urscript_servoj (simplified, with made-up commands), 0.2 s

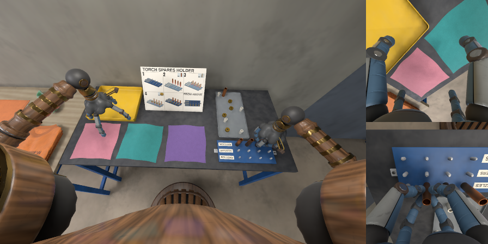R joints 97 61 -109 123 56 -91 -15, 447 -452 69, 0 0 -100, 71 71 0, 17, tips 0 -19 178, 18 0 179, 0 18 178, -19 0 178. L joints 84 67 -95 119 67 -97 125, 528 441 168, 0 0 -100, 0 -100 0, 195, tips 0 110 179, 110 0 179, 0 -110 179, -110 0 179. Torso joints 470. Base. Camera 102 2 848, 51 2 -86, 3 -100 0
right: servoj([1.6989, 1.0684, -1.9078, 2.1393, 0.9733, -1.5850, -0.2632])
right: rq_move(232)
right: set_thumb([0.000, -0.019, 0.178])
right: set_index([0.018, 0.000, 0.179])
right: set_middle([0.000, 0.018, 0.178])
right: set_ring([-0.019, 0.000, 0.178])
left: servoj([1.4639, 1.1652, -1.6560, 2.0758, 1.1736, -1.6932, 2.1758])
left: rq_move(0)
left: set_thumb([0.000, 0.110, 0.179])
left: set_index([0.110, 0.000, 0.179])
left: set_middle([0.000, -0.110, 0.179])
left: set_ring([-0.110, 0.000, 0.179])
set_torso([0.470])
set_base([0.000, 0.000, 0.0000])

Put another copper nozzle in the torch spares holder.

right: servoj([1.6992, 1.0680, -1.9087, 2.1385, 0.9725, -1.5841, -0.2636])
right: set_thumb([0.000, -0.021, 0.178])
right: set_index([0.019, 0.000, 0.179])
right: set_middle([0.000, 0.019, 0.178])
right: set_ring([-0.020, 0.000, 0.178])
set_base([0.000, 0.000, -0.0002])
